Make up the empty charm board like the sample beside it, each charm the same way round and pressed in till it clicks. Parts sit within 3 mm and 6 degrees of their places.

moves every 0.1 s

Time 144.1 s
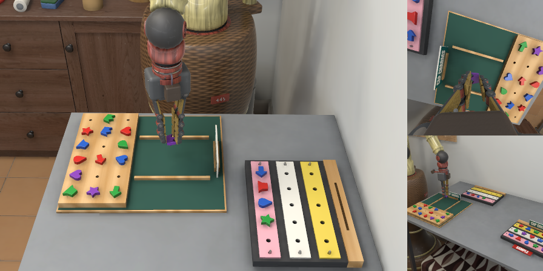C540 R484692481500600501405500469020e492550557

R538499455499507500500
R538500455499507500500
R539499455499507499500
R538499456499506499500
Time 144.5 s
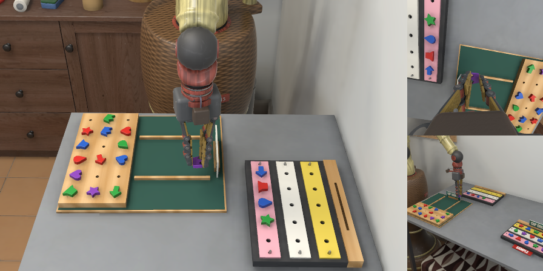C540 R500692462500600501402500479020e499557545

R538499456499506500500
R538499456499507500500
R538499456499507499500
R537499456498507499500
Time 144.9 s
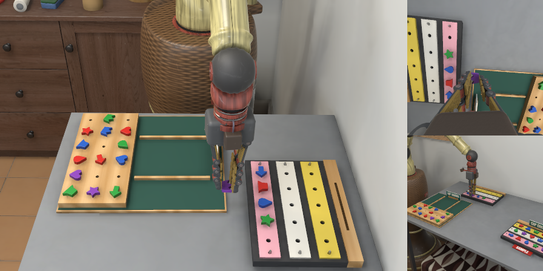C540 R514692445499600501401500487020e506567533

R537499456499506500500
R537499456499506500500
R535502459499507500500
R530508465499507499500
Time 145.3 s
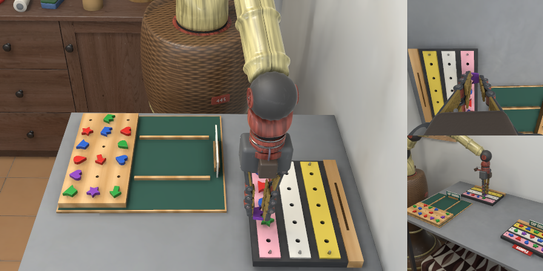C540 R530692427499600501400499497020e514581521

R520513476499505499500
R510517488
R503514497
hold
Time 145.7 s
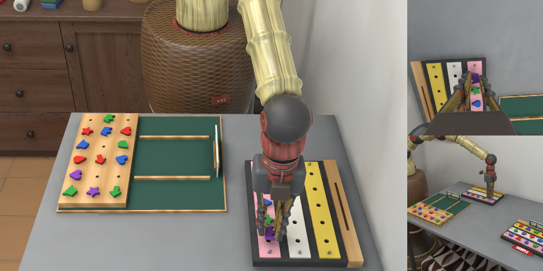C540 R536700419500600501400500501020e517591516

R499500502499500500500
hold
hold
R499500501
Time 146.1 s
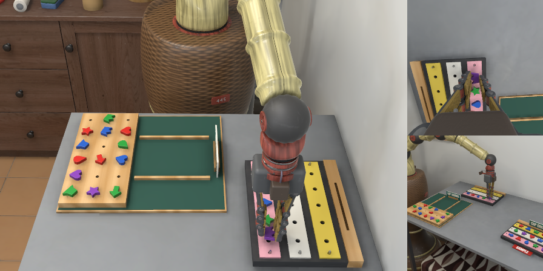C540 R536700419500600500400500501020e517591516

R499502501500499500500
R499504501
R500504501
R500504501
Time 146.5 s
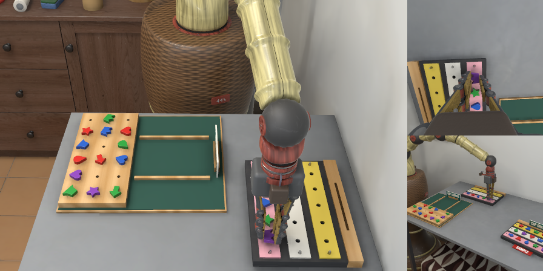C540 R535702419500600500400500500020e517592515

R500504502
hold
hold
hold
hold
